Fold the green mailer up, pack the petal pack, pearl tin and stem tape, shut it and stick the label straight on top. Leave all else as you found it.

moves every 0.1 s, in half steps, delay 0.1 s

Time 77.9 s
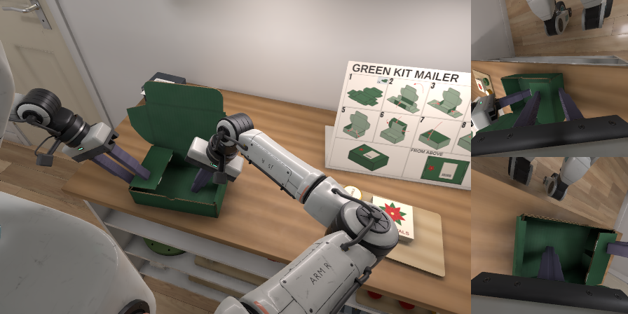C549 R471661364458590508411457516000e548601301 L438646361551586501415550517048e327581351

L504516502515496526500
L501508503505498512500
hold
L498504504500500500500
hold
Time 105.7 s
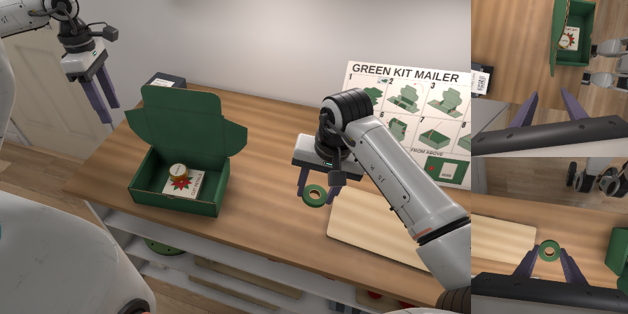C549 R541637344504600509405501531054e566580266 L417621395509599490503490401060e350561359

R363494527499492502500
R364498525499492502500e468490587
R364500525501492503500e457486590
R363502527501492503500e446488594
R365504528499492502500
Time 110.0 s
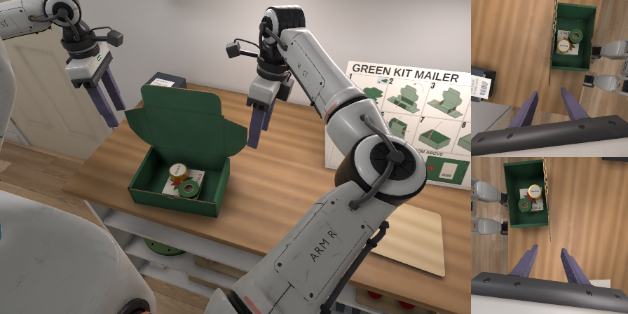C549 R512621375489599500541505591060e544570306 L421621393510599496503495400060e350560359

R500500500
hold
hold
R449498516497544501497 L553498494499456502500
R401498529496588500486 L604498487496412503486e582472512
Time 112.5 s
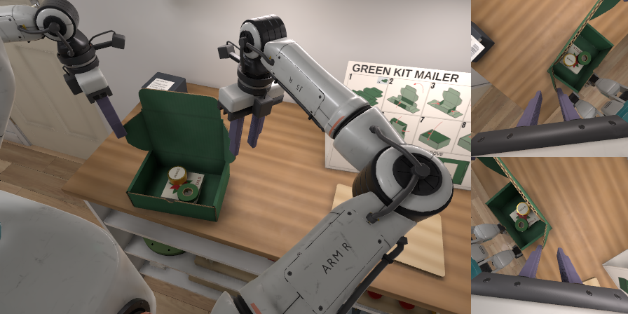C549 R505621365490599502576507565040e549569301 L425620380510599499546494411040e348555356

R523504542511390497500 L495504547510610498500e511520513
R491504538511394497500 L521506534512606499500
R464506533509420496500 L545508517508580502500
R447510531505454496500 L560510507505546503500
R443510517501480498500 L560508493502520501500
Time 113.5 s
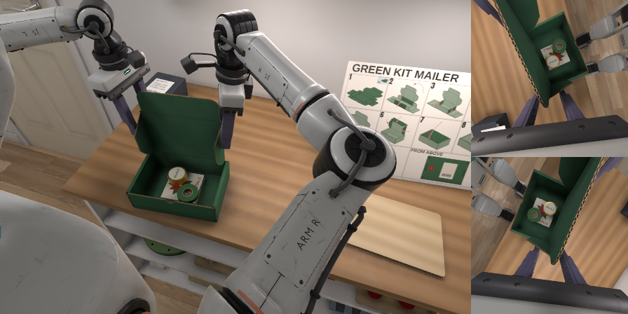C549 R492623375489599502493497600050e538572312 L441622385511599497455503410050e362561362

hold
R498500499
hold
R496500486502502501500 L499500486503498499500
R489502453506502501500 L492500451505498498500e473486490
R483506430512502499500 L488506428511498497500e462482487
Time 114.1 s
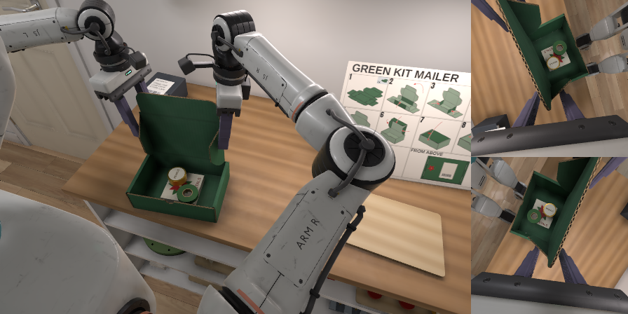C549 R491623374489599502493497600050e539572312 L441623384511599498456503410050e362560362

R485518433517502498500 L488516433516496495500
R489530449519502499500 L491530448518496496500
R492542460517502498500 L492542460518498496500
R497548467514502499500e527516467 L492546468514498496500
R501550473509502500500 L487550477507498495500
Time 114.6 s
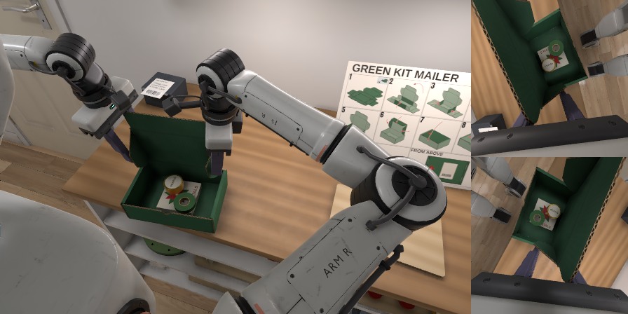C549 R488628359491598519494481598050e551575300 L439628368514598514458519411050e354558360

R505560478498500504500 L485560485497500496500
R508566489485500508500 L489560492488502498500
R506550497479498509500 L493546496479502498500
R505538496478496511500 L494536499474502498500
R504532497478496511500 L496532503473504499500
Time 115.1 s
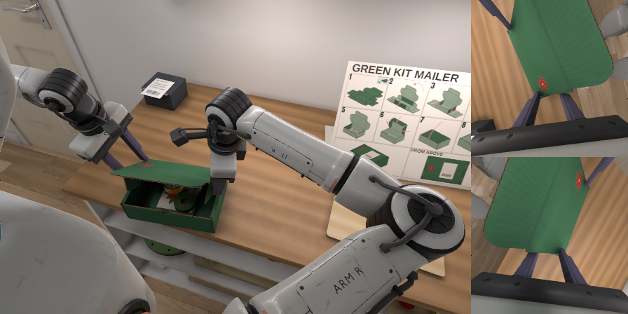C549 R488640355485597518495481598050e555581294 L436640364521597512459519411050e348565360

R504528500477496508500 L498526504477504501500
R504524502480498508500 L497524501481502501500
R503522499485500503500 L497522501487500502500e507508504
Le505502503
L498520499494500503500
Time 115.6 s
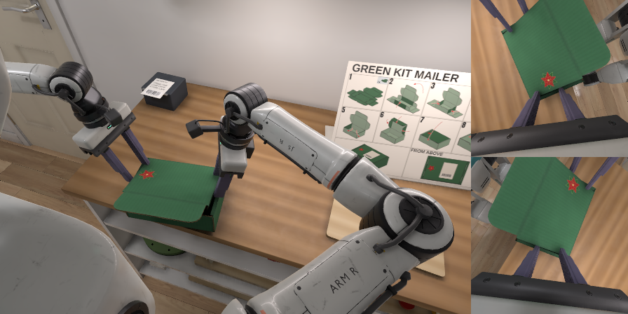C549 R488643355477597506492492599051e554584296 L436642365523597496456507410050e346569360

hold
hold
hold
hold
R503514504 L500512504
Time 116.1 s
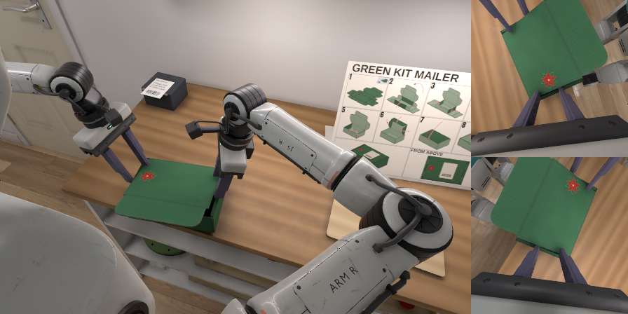C549 R488643354477597506491492599051e554584296 L436643364523597496456506411050e346569360

R502510508491506500500 L502510510495500504500
R505510516493508501500 L503510524496504503500
R507510524494510499500 L506510535496506503500
R508512527494510499500 L507512538498504504500
R508512527496510500500 L507512533499504502500
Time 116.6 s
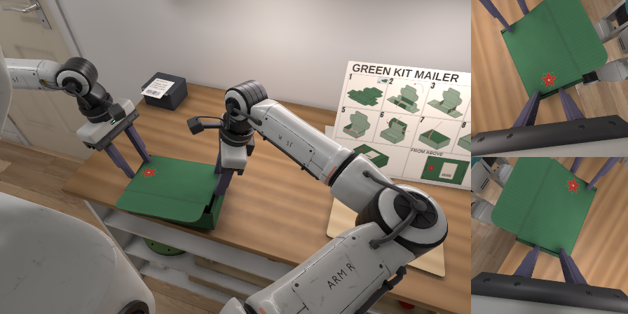C549 R489643357477597504494494600051e553584298 L437643368522597493453505412049e348570361

L504512522
R504512509
hold
hold
R503468499497510494540
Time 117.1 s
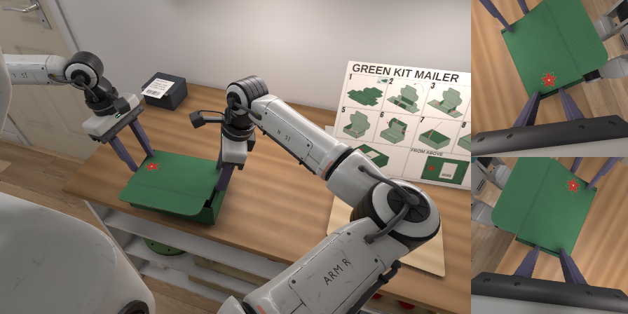C549 R489643360477597504496495600051e552584299 L438643373522597493451505413049e350570362

R498428492497516489540
R479418480498516490540
R467442464498516487540
R447468447498514487540e479460518
R432490437498514490540e474468523
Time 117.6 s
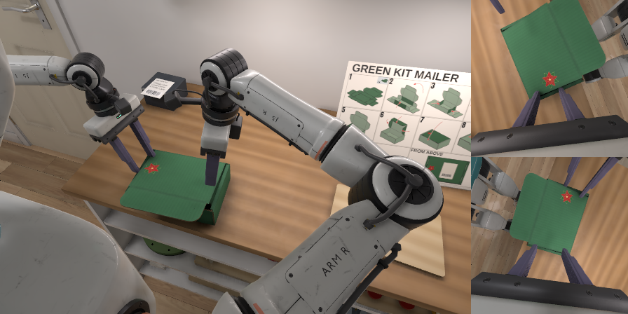C549 R484628354488599505509496600075e549575301 L438643373522597493451505413049e350570362

R443520449498514490540e475486525
R465548472499514488538
R483570489498514487500
R491574500501512489500
R486558506514506491500
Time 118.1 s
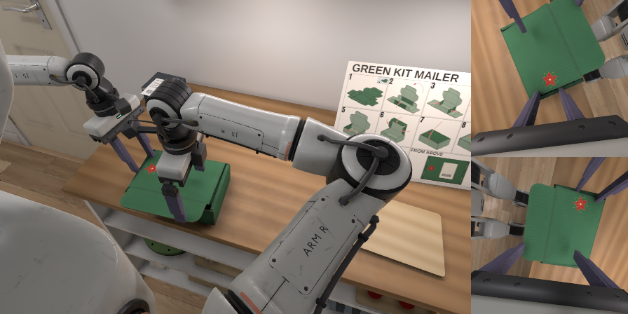C549 R473638344500600505521495598128e542573309 L438644373522597493451504413050e350570362

R475536509529502493500
R470526518535500494500
R472524523535500494500
R482520525530500495500
R495514522522500496500
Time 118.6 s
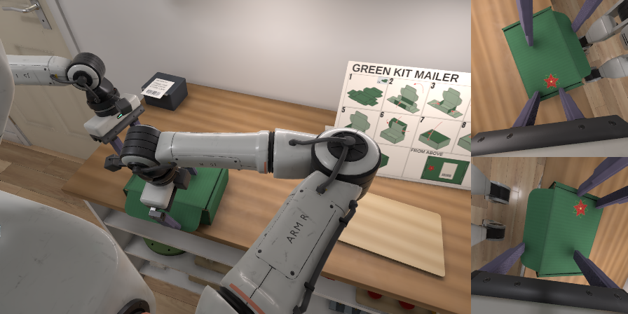C549 R467647347508595530521469593128e536575314 L438644373521597493452504413049e350570362

R499510515514502499500
R498508508509502500500
R494508490505502503500
R491506470501502503500e502500501 L502502501500500500540
R490500459491500504500e501494498 L506486514500504500540
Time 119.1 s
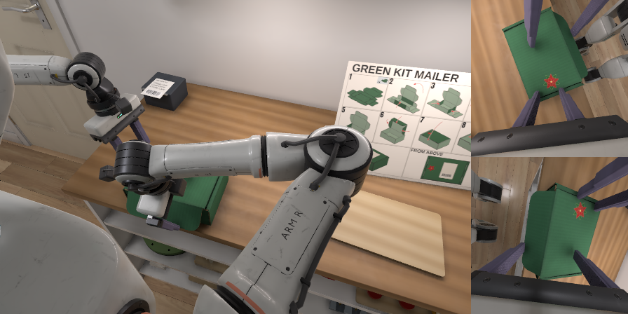C549 R466648346509593536521463590128e535575316 L438643373521597492451504413050e350570362

R491490461483500507500 L515468531500512500540
R496488478484500505500 L533468536500542500540
R498494495487500502500 L552482534500572500540
L573494534500584500522
L584498533498588499500
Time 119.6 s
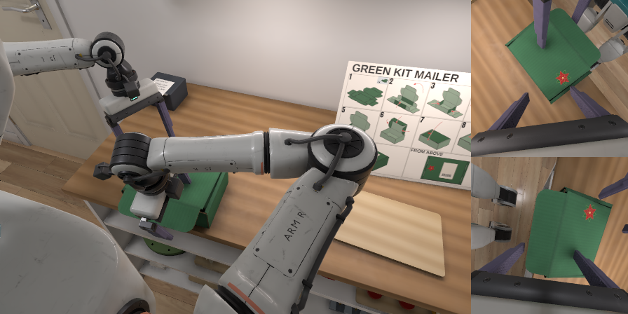C549 R465646340506597525522475594128e535574315 L446638381517597484422503437110e362571365

R502502501 L578504528498588499500
L564512520501586498500
L544528507501580498500
L529540497502568501500
L513538489503540499500
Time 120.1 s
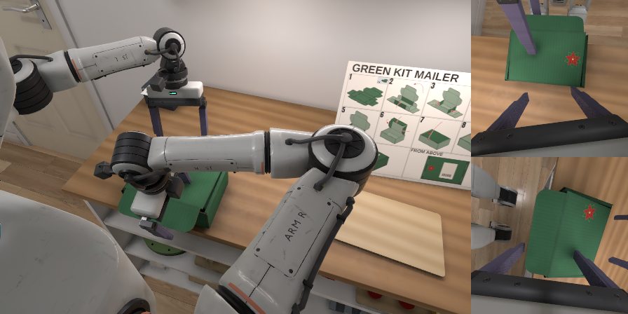C549 R465646340506597525522474594128e535574315 L463642385500597474401503511110e398577363

L500526482503514499500
L495514488
L500504496
hold
hold
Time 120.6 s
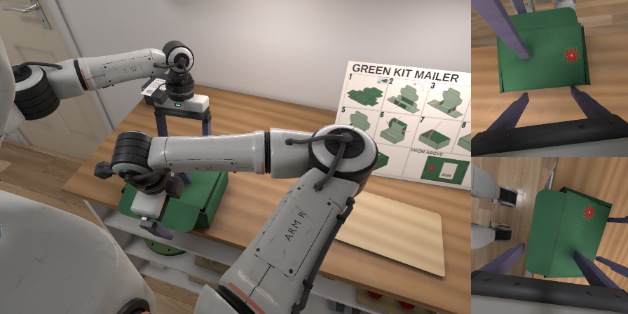C549 R465646340506597525522474594128e535574315 L464647383497597476403503523110e401579362

R493500510487506502500 L497500494498506499500
R485500519481512506500 L493500487500510500500
R491500522496510503500 L494502490500508500500
R502500522516502495500
R509496530
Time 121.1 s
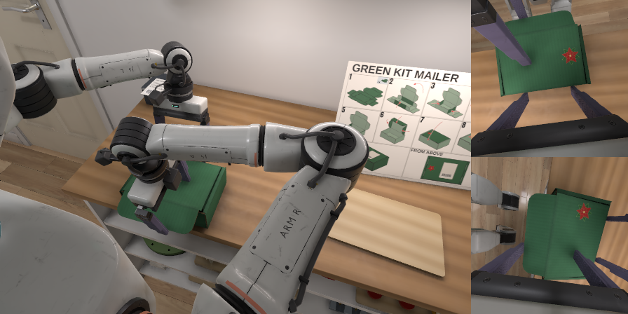C549 R463646343506598520528479594128e533575316 L463647382497597477404504528110e399579363

R510490532
R512486538495502502500
R513486539488502505485
R513484536489502503500 L499502488
R509482530492502502474
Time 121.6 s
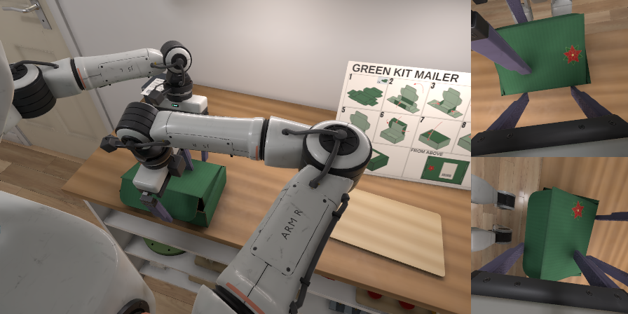C549 R465643350505598518527481594128e533574316 L463646382497597477404504527110e399579363

R507484522
R506490519505500498464
R507496517508500498500
R503502511508500498500
R502500510
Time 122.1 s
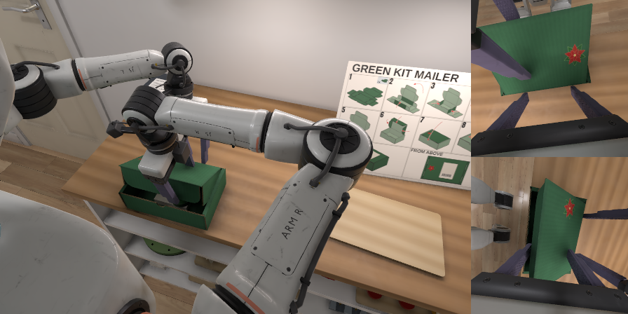C549 R467640355505598518528481594092e533573316 L463647381497597476404504528110e399579363

hold
hold
R501500503
R501500503500500500500
R496508500488500505500
R490514497476500507504
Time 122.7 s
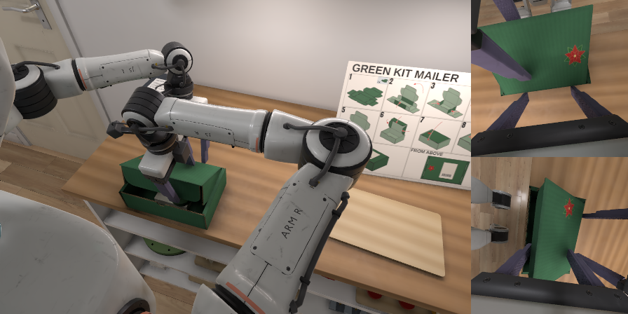C549 R467640355506598518528481594092e533572316 L463647381497597476404504528110e399579363

R489518492476500507500
R490522485480500508517 L497500501
R491518482481498506500 L485488512
R493510483484498505523 L473472522
R493510476486500504500 L467466528
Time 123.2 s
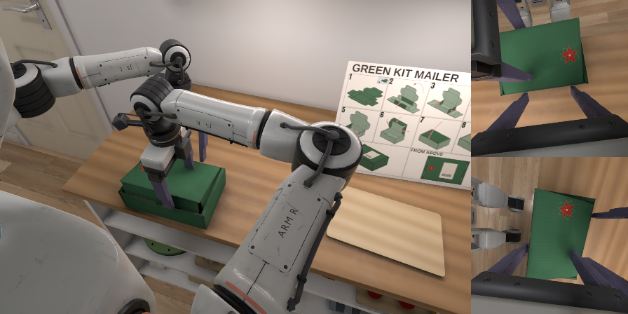C549 R465642352501600502528498596120e531575318 L461645383496597476404503528110e398579363

R494512477491500504500 L468468526
R497516480 L480480517
R497514489
R498512492496500500500 L500500500
hold
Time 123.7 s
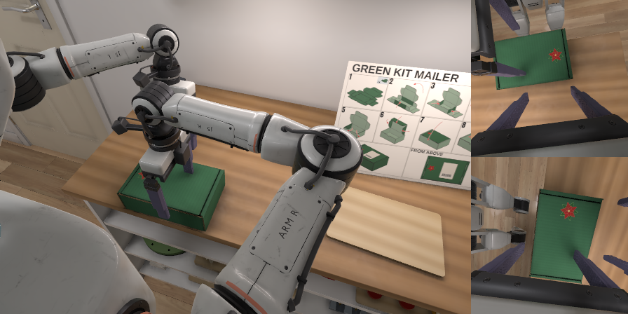C549 R464644349499600499528501596128e532577317 L456639387497597476404504528110e394576364

hold
R506478494496498512460 L495470504500500500460
R514450496497498523460 L489442512500496500460e494466494
R532448508499500527460 L482446534507476495460e468462501
R549466519502500526500 L471470559515454488468e431476511
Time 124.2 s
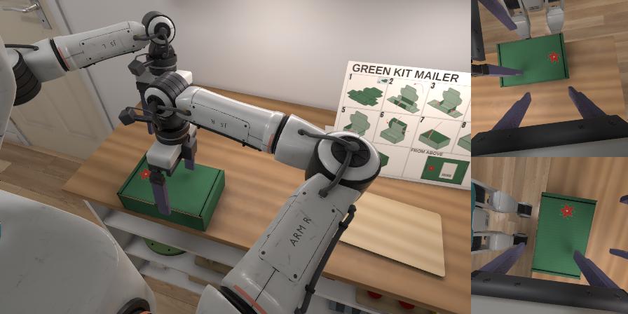C549 R466637349489599498527505596128e537577314 L454631389498597477403504525087e394572363

R569482532502500526460 L460490588522432480500
R580490538502500526460 L454496604529418475500
R569496532502500526460 L450496612532412474500
R550498522502500522460 L449496613530412473500
R527498512502500513476 L451498614530412473500
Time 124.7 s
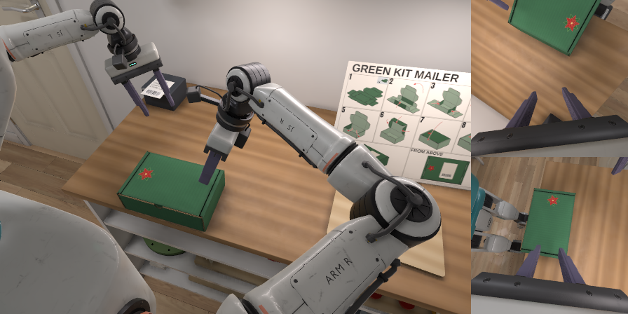C549 R484633357465594500526509596036e552583299 L442628415524597510412525460066e368569365

L452498612529410475500
L454500604529412475500
L457504590528420477500
L462516568519450485500
L469526545
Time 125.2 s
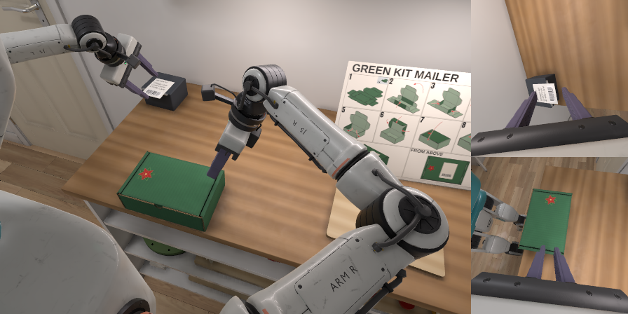C549 R486633358461592501525510596022e554584296 L430629442520583552470556423066e356569363

L481522524
L494508508
hold
hold
L503520515500502500500
L505538532500506500500
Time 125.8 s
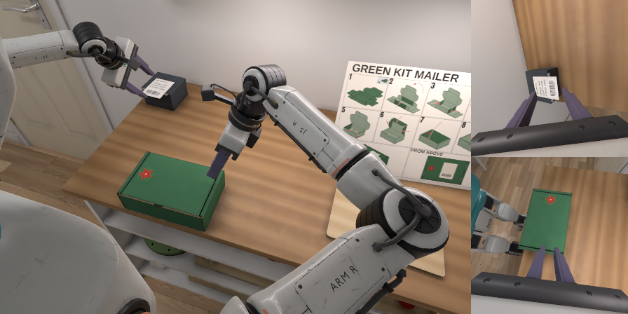C549 R486633358461592501525510596022e554584296 L426632447519582554473557423066e355572364

L507542533
L507530522
L504514509
hold
hold
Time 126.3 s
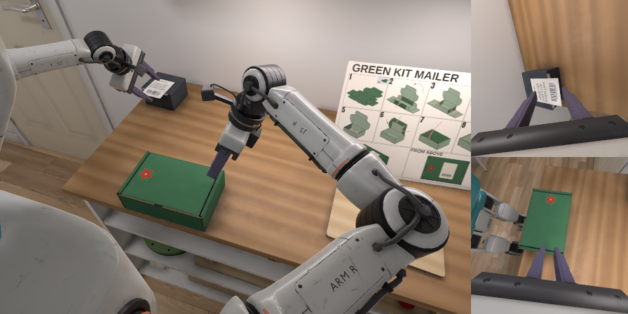C549 R486633358461592501525510596022e554584296 L428640453520582553471557423066e360577365

L500500500500500500460
L502500501500500500460
L502500501500500500460
L500500500
hold
L501498503500500500460
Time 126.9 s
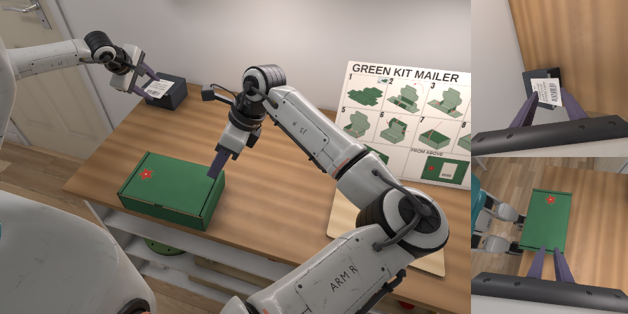C549 R486633358461592501525510596022e554584296 L428641453520582553471557423047e361577365

L501500503500500500474
hold
hold
hold
L503486506
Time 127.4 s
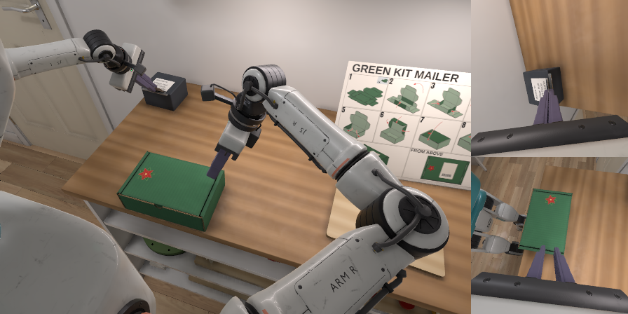C549 R486633358461592501525510596022e554584296 L428640453520582554471557423000e361577365

L506462514
L508442520
L507438522
L510440528
L513444523
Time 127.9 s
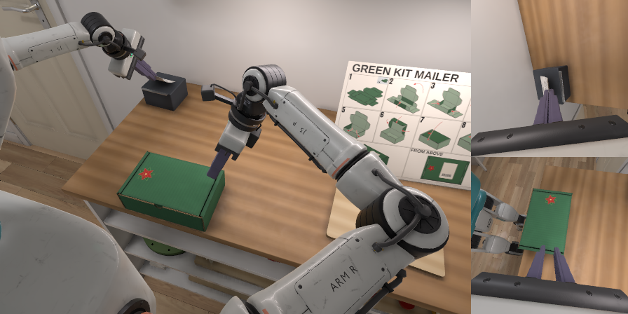C549 R486633358461592501525510596022e554584296 L429629457520582553471557423000e365573366

L519458474
L520470420e447458485
L520478386
L524480370
L526484365498498499500
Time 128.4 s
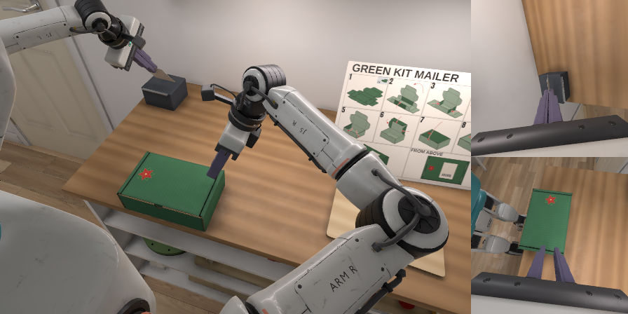C549 R486633358461592501525510596022e554584296 L434618445520582554471558424000e361565363

L527490363497496501500
L528498361497496501500
L528502361
L527508363498496499500e514472494
L527514363e530470495
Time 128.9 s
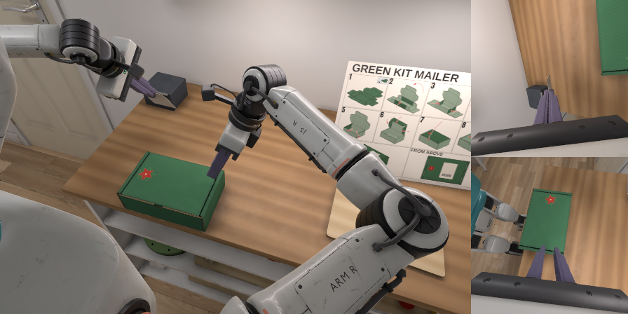C549 R486633358461592501525510596022e554584296 L442616408519582555473558423000e355557360

L529524364497496501500
L531530369
L547530385497498501500
L568526405497498501500
L574520428
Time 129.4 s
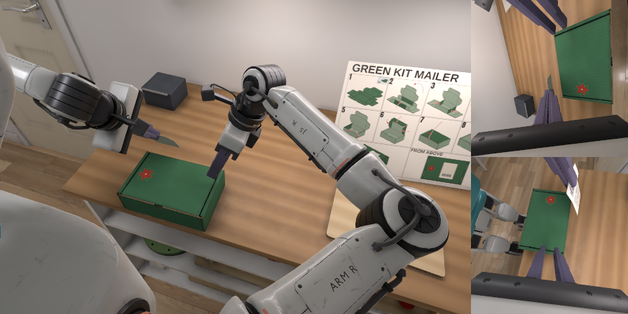C549 R486633358462592501525510596022e554584296 L451621374517582555475558422000e370551360

L567514450
L544508473500500500500e556496489
L516504491
hold
hold
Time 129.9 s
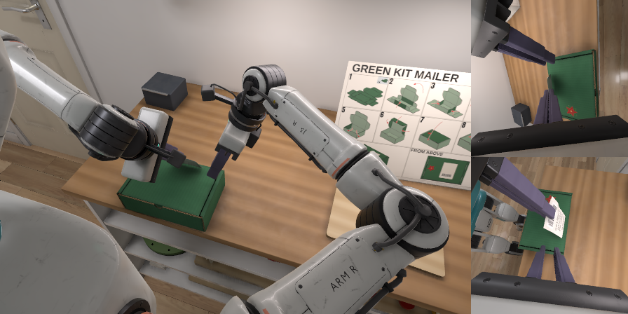C549 R486633358461592501525510596022e554584296 L465625362516582555476557422000e390550358

hold
hold
L499510497
L498520492
L496522482
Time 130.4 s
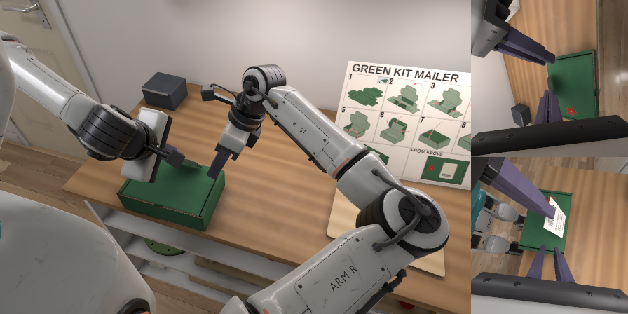C549 R486633358461592501525510596022e554584296 L465625362516582555476557422000e389551358

L493518474
L490518472
R494502503 L491522475
R461508513503500499500e484496521 L493528476
R428518525505502498500e471494541 L493530478
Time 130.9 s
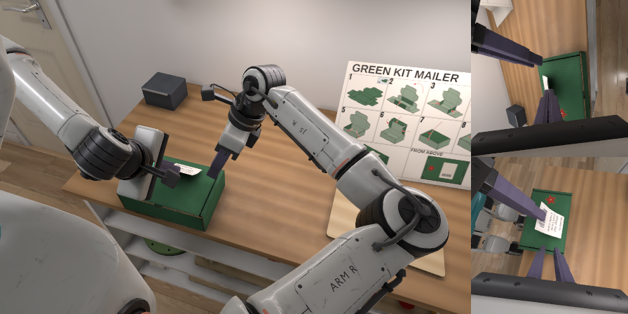C549 R485633358461592501525510596022e553584297 L463631355516582555476557422000e393552358

R419526525508504498500e468502544 L494532481
R431532520510504498500 L496534486
R454538510510504498500 L498530490
R473540499508502498500 L498526495
R488526496505502498500 L499516497
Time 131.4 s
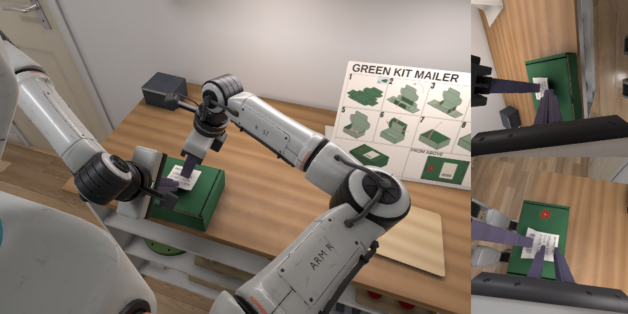C549 R468641363464593508528503596022e546586306 L462640351516582555476557422000e397557358

R496510498
L501502498498500499500
hold
hold
L501502498498500499514
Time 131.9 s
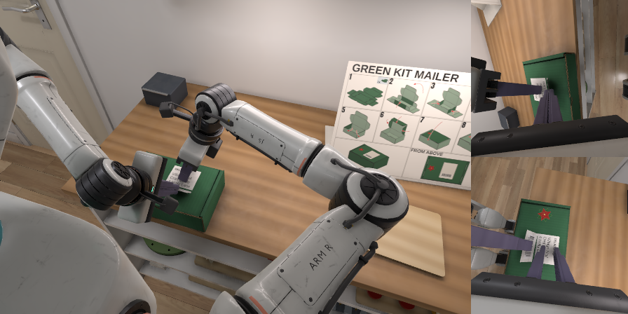C549 R467643363465593511529499596022e546586306 L462641351517582555476558422000e397558358

hold
hold
hold
hold
hold
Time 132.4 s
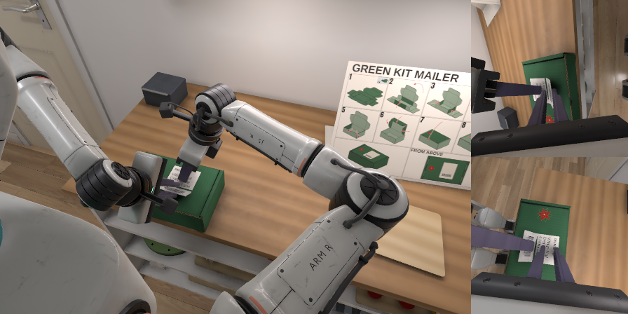C549 R466643363465593512529499596022e546587306 L462642351517582555476557421014e397558358

L500498500
L499488497
L497478494
L494468486
R498506499499498502540 L488460480499502502540
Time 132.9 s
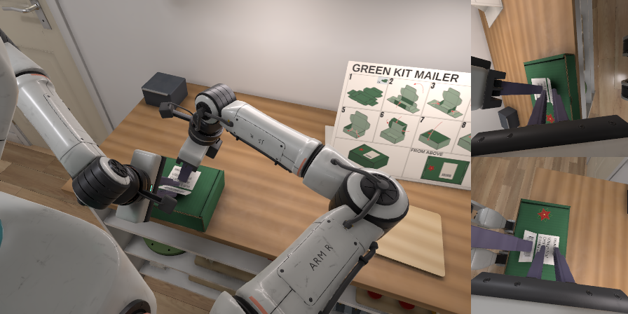C549 R466643363465593512529499596022e546587306 L462639349517582555476557421014e397557358

R498492499499500502540 L464452495491510509540
R496478491497500501540 L439448517484520514540e391472513
R486474463498500499540 L420454537480526517540
R480484435500500500485 L409466547479526518540
R487506448 L406474554479526518540
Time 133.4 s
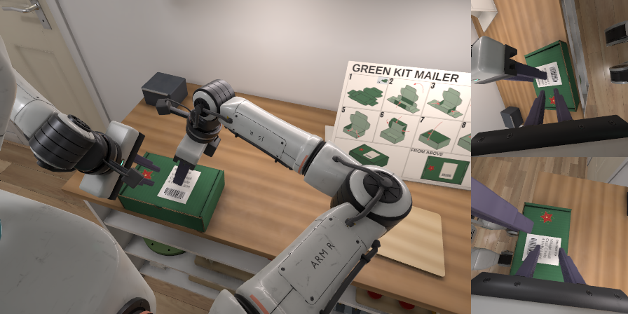C549 R465640360464593511529500596058e547584305 L449626351516588544461547420033e376551360

R494522477 L405476556482526517526
R498528495 L404476558482524517500
R501518498498498499519 L405476556481524519500
R503480499 L414478552479526518500
R505444498501498498500 L427482543482524517500
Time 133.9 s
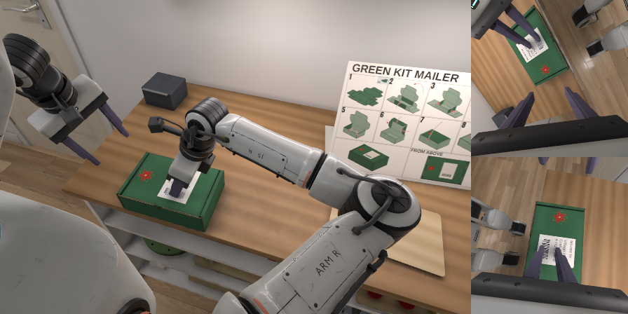C549 R463644352464593511529500596021e549586303 L423619366510597523437524426080e342559355

R527430496504488488500 L457490525489514512500
R556440489504474475500
R583450485505468469500
R602456482507468470500
R611458478507468470500
